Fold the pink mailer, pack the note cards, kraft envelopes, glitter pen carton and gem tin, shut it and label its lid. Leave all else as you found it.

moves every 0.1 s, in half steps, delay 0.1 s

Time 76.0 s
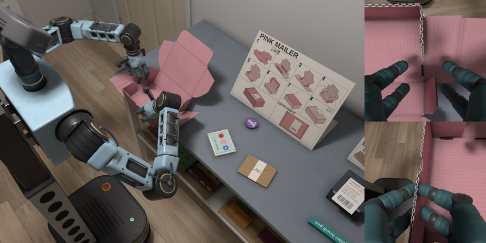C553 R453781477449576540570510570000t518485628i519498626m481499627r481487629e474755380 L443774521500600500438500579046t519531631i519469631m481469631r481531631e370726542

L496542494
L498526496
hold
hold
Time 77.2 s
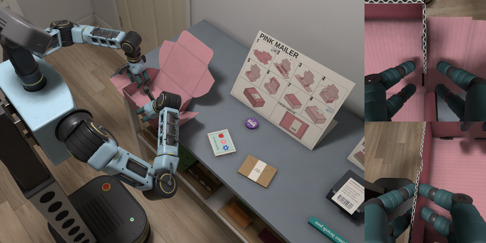C553 R453781477449576540570510570000t518485628i519498627m481499627r481487629e474755380 L443781520500600500437500578028t519523631i519479631m481479631r481524630e369729541

Lt500495500i500504500m500504500
Lt500495500i500505500m500504500
Lt500494499i500505500m500505500
Lt500494500i500505500
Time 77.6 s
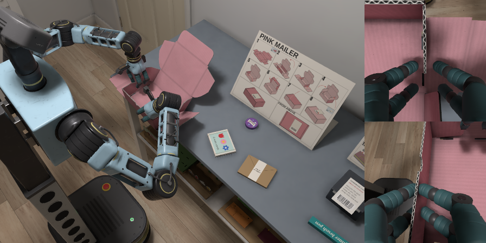C553 R453781477449576540570510570000t518485628i519498627m481499627r481487629e474755380 L443781520500600500437500578017t519517631i519484631m481483631r481527631e369729541

Lt500495500i500505500m500504500
Lt500495500i500505500m500505500
Lt500495500i500505500m500505500
Lt500495500i500505500m500505500
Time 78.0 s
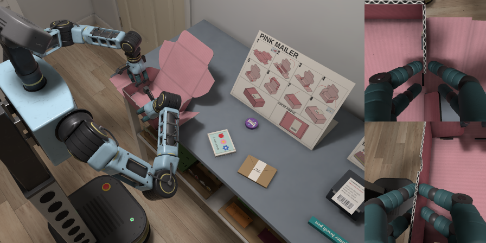C553 R453781477449576540570510570000t518485628i519498627m481499627r481487629e474755380 L443781520500600500437500578003t519510631i519490631m481489631r481527631e369729541

Ri500478484m500474479 Lt500495500i500505500m500505500
Lt500500499i500501500m500505500
Lt500498499i500503499m500501500r500499500
Lt500493497i500511495m500507496r500491498
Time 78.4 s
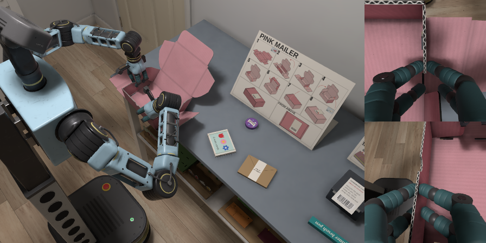C553 R453782477449576540570510570000t518485628i519498627m481499627r481487629e474755380 L443781520500600500437500578001t518508631i519491632m481494631r481527631e369729541

Lt500488495i500518491m500514492r500483496
Lt500485493i500522488m500517490r500479494
Lr500487496
Li500522488m500508495r500489496
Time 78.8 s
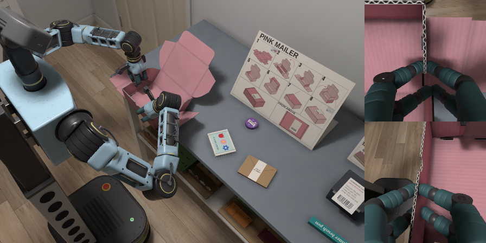C553 R453781477449576540570510571000t518485628i519498627m481499627r481487629e474755380 L443781520500600500437500578000t518506631i519493631m481503626r481515628e369729541

Lt500486493
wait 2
Lt500493497i500512495m500504498r500495498
Lt500501500i500501500m500501500r500501500
Lt500502500i500498500m500498500r500502500
Lt500504500i500496500m500496500r500504500
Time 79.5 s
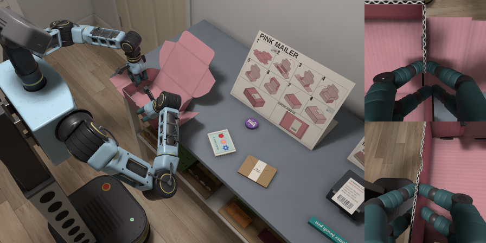C553 R453781477449576540570510570000t518485628i519498627m481499627r481487629e474755380 L443781520500600500437500578000t518508631i519492632m481503626r481516629e369729541

Lt500512499i500487499m500485502r500510501
Lt500516500i500485499m500480504r500514502
Lt500512500i500489499m500481504
Lt500505500m500487503r500505501
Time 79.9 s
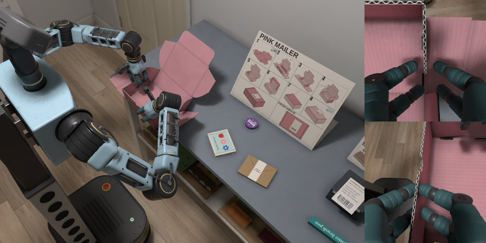C553 R453781477449576540570510570000t518485628i519498627m481499627r481487629e474755380 L443781520500600500437500578028t519523631i519479631m481486629r481528630e369729541

Lm500492502r500498501
Lr500494500
Ri500478485r500536473 L504500506t500499500i500501500r500496500
L514502516r500496500
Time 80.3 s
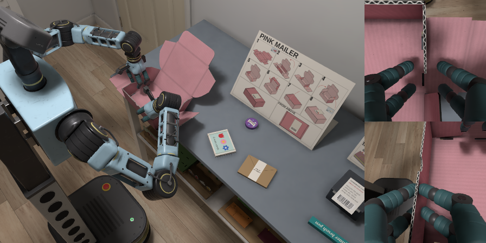C553 R453781477449576540570510570000t518485628i519498627m481499627r481487629e474755380 L443781520500600500437500578030t519523631i519477631m481478631r481526631e369729541

L524504526t500499500i500502500m500503500r500498500
L529506532t500494499i500509498m500510497r500491498
L526504528t500489497i500516495m500516494r500485495
L516502518t500501501i500498501m500497501r500499501
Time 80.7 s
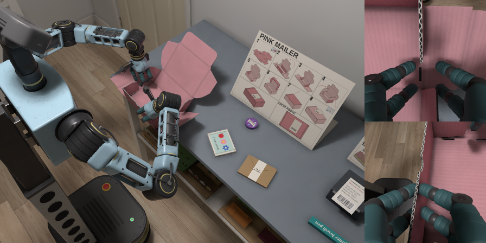C553 R453781477449576540570510570000t518485628i519498627m481499627r481487629e474755380 L447782524500600499437500578021t519519630i519482630m481483630r481521630e371729540

Lt500505501m500492502r500504502
hold
Lt500496500i500503501m500502501r500497501
Lt500496500i500505500m500504500r500496500
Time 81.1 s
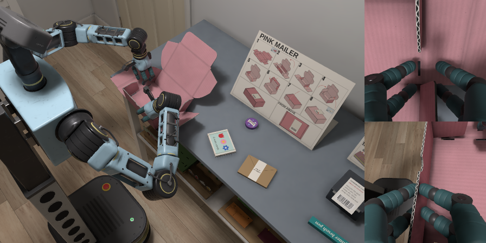C553 R453781477449576540570510570000t518485628i519498627m481499627r481487629e474755380 L448782526500600500437500578026t519522631i519479631m481480631r481521631e373729540

Lt500496500m500504500r500495500
Lt500496500i500505500m500504500r500495500
Lt500496500i500505500m500504500r500495500
Lt500496500i500505500m500504500r500495500
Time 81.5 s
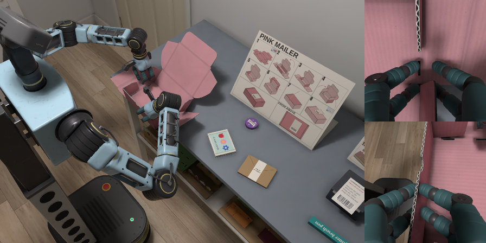C553 R453781477449576540570510570000t518485628i519498627m481499627r481487629e474755380 L448782526500600500437500578014t519515631i519486631m481485631r481515631e373729540

Lt500496500i500505500m500504500r500495500
Lt500496500i500505500m500504500r500495500
Lt500496500i500505500m500504500r500495500
Lt500496500i500505500m500504500r500495500
